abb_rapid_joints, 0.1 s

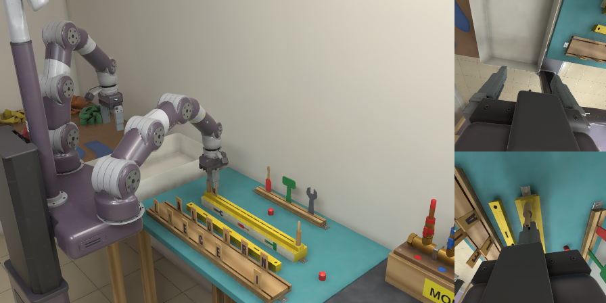R joints -23 63 7 61 0 48 -67, 552 20 941, 1 1 -100, 100 0 1, 3. L joints 30 9 3 121 0 48 -31, 333 348 1150, 0 0 -100, 0 -100 0, 94. Torso joints 803. Base. Camera -475 -1314 1860, 57 70 -42, 77 -64 -2
T_ROB_R: MoveAbsJ [-22.9,63.0,7.4,61.1,0.1,47.5,-67.4], vmax, fine, tool0;
T_ROB_R: g_MoveTo 2.7;
T_ROB_L: MoveAbsJ [30.4,8.8,2.9,120.6,0.2,47.6,-30.5], vmax, fine, tool0;
T_ROB_L: g_MoveTo 94.0;
Set_torso [802.8];
Set_base [0.0,0.0,0.0];

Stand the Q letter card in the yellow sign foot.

T_ROB_R: MoveAbsJ [-22.9,63.8,6.8,60.0,0.1,49.2,-67.4], vmax, fine, tool0;
T_ROB_R: g_MoveTo 27.7;
T_ROB_L: MoveAbsJ [30.4,9.0,3.0,120.5,0.2,47.6,-30.5], vmax, fine, tool0;
Set_base [-0.2,0.2,0.0];
